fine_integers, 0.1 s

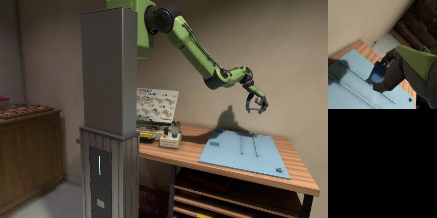R 525 -509 1025, -6 4 -100, 29 -95 -5, 56, tips 16 10 125, 24 81 125, 7 81 125, -10 43 56. Base. Camera -729 -645 1235, 84 50 -20, 52 -85 4
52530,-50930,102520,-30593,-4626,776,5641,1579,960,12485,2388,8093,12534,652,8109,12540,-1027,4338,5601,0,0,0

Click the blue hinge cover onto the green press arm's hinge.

48640,-47062,101701,-30746,-6844,1063,4145,1603,2257,12348,2272,7456,12539,636,7501,12438,-1026,4346,5603,-5,0,-2
